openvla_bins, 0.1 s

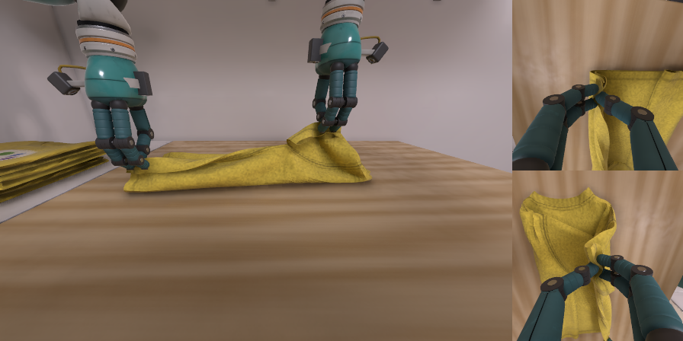R 133 -87 322, 0 94 34, 11 34 -93, 0, tips 0 -6 142, 12 7 144, -12 7 145. L -200 -17 289, 0 94 35, -8 -35 93, 0, tips 0 6 142, 12 -6 145, -12 -6 145. Base. Head 0 22. Camera 150, 0 -93 -38

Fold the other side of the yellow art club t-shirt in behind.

128 128 136 128 123 127 0 128 128 128 128 128 128 128 128 128 128 128 131 128 128 128 0 128 128 128 128 128 128 128 128 128 128 128 128 128 128
